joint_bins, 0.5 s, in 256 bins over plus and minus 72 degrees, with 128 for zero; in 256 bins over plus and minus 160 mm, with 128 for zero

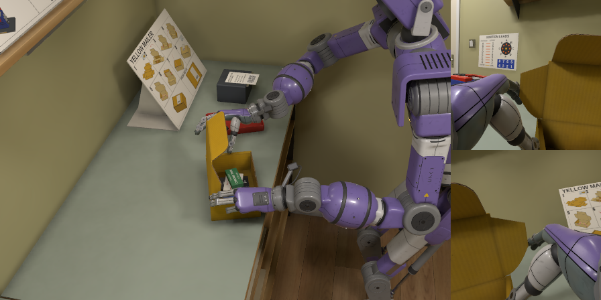R joints 71 38 -79 99 -19 -45 134, 602 -38 919, 50 60 -62, 87 -37 34, 96, tips 20 -11 124, 24 105 125, 7 106 126, -10 40 65. L joints 16 11 7 113 19 -31 35, 539 229 918, 66 -43 -62, -74 -50 -44, 72, tips 12 -6 124, 24 -94 125, 6 -93 126, -10 -40 66. Torso joints 462. Base. Camera 419 1296 1921, 9 -79 -61, -100 -8 -4

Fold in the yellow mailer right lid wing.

128 128 128 128 128 128 128 255 126 128 127 128 128 128 128 128 128 128 128 128 128 125 124 134 108 120 133 139 130 107 129 128 132 128 128 139 127 128 128 127 128 128 128 128
